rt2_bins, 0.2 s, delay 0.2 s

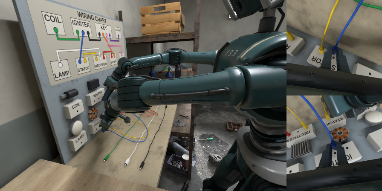R 674 -15 223, 55 22 -81, -7 97 22, 13. L 669 42 67, 58 -16 -80, -6 97 -24, 13. Base. Camera 201 580 471, 37 -87 -32, -93 -37 -6

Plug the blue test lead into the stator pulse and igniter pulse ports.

0 133 126 129 128 128 128 255 133 131 129 128 128 128 255 128 128 128
